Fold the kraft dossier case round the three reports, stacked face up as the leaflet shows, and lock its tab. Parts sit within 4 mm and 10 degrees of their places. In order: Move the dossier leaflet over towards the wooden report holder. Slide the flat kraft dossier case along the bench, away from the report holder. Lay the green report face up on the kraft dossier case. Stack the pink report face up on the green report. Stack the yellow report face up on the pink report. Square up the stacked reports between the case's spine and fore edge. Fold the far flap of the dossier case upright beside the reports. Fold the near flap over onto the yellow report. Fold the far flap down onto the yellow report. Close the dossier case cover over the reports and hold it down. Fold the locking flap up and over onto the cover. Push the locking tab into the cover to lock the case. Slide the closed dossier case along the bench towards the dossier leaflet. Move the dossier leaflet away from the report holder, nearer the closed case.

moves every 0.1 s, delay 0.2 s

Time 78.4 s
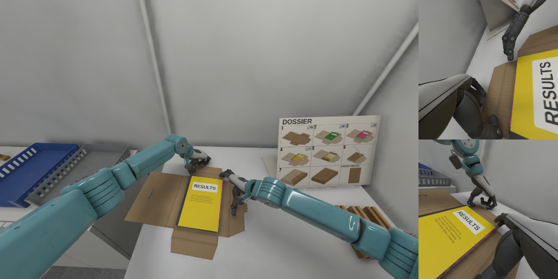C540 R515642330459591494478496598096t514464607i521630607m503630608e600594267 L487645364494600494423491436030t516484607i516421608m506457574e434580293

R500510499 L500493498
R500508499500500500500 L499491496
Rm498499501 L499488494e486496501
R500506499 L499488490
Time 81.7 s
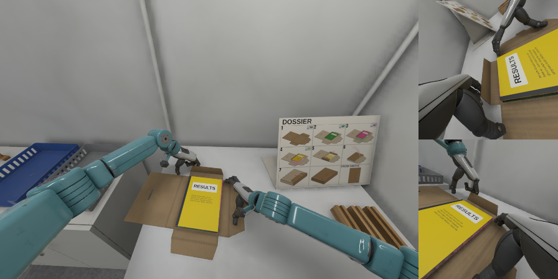C540 R519646324458591501491495599096t516463606i521630607m505631608e603598258 L474638357489599495408488462048t516496623i515410624m506457574e420578292

R500506499t497502501 L500492489500497500500i501503500
L500494487500495500500e484498495
L500496487499494500500i502504501e485498495
Rt497502502 L500497487499493500500
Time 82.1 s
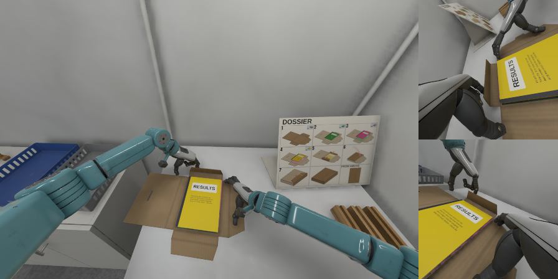C540 R519646323458591501491495599096t516463606i521630607m505631608e603598258 L474635354489599495409488460048t516496623i514409624m506457574e415578291

Rm497499501 L500499487500494500500
L500501488500495500500
L500502490499496500500i502504500
Rt497502502m497498502 L500503492499497500500
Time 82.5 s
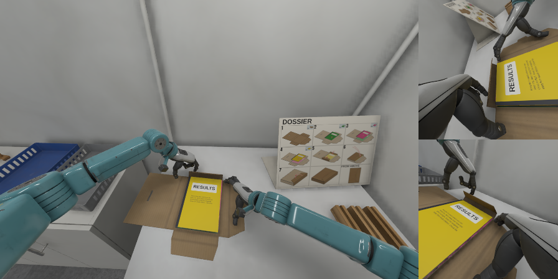C540 R518646323458591501491495599096t515463605i521630607m505631608e603598258 L474633349490599495414488451048t516496623i514410624m506457574e409578288

Li502504500
Rm496498502
hold
Rt497503502m496497501
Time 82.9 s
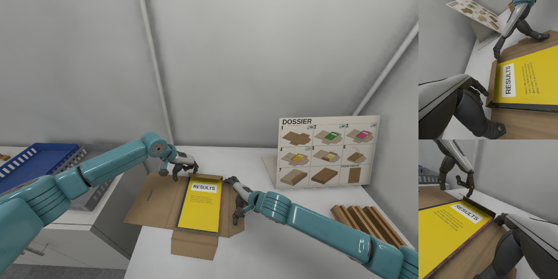C540 R518645323458591501491495599096t515463606i521630607m505631608e603598259 L474633346491599495416489447047t516496623i515411624m506457574e407578287

Li501503501
L499501500t500497496i500506491
Rt498503503 L500498502t500492489i501511484
L500489502499500501500t500489487i500508490
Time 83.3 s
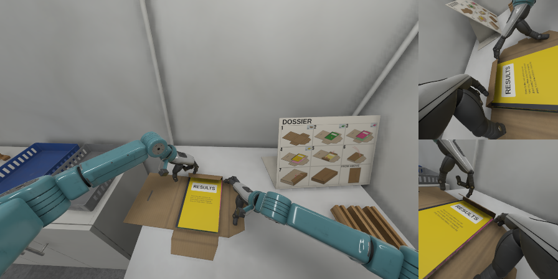C540 R518645323458591501491495599096t515463606i521630607m504631608e603598259 L474633346491599495416489447047t516496623i516411624m506457574e407578287

L501478500t500491497i500506500m500500499
R501502499500502500500 L502477489500500499500t500484495i501514497m500500497
R500493497500503500500 L504484473501499498500t502477493i504522490
R499489493501507500500 L506495459502498497500t502479491i504519489m500500497
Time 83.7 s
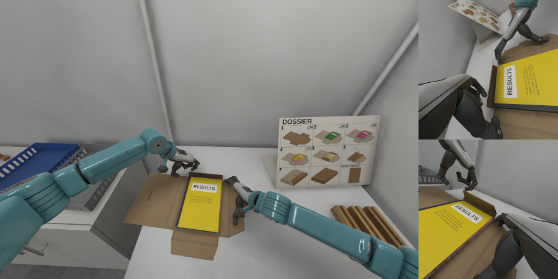C540 R518645323458591501490495599096t515463606i521630607m504631608e603598258 L474628346490599494416488447031t516485613i516421613m506457574e406576288

R497489489501512500500t500501501m501500500 L508503450503497496500t500512497i499487500m500500503
R496493486500516500500t502498498m503502499 L509509446503497495500t499519500m500500502e478511476
R497496485500517500500 L510510445503498495500i497483503m500500502
R498501487500515500500 L510511446502498496500m500500501
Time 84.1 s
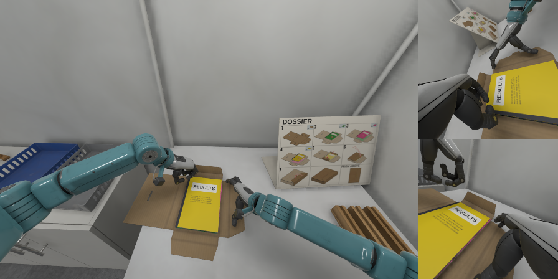C540 R518642321458591505500495600096t513466608i521630607m501628609e602600256 L476625331494600497417493444004t517467606i519439605m506457571e398578281

R498507491500511500500 L510511446502498496500
R499509494500506500500 L510511445502498496500
L510511445503498495500
L508513450503498496500
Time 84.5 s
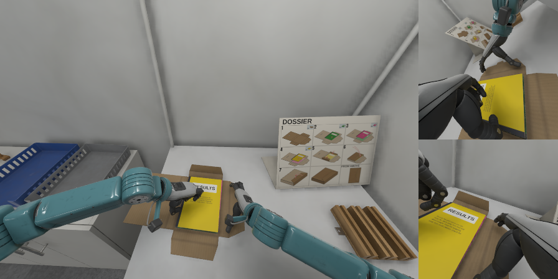C540 R517641316460591513520495598096t515464606i521630607m504630608e596606250 L480629311500600500419500442029t516484607i516422608m506457574e392584271

L506516457502498497500
L504520468501499498500
L501524478
L499524488500500500500
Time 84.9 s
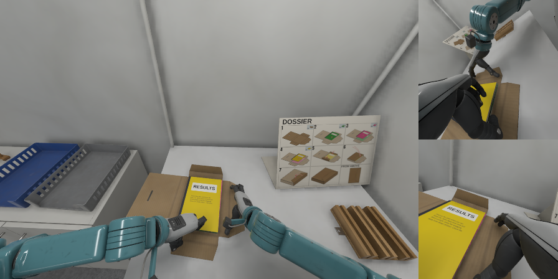C540 R517643315460590514523495597096t515464606i521630607m504630608e595607249 L484634287506600505421508439030t516484607i516422608m506457574e390593258

L499520495
L500515499
L500511501
L500507501
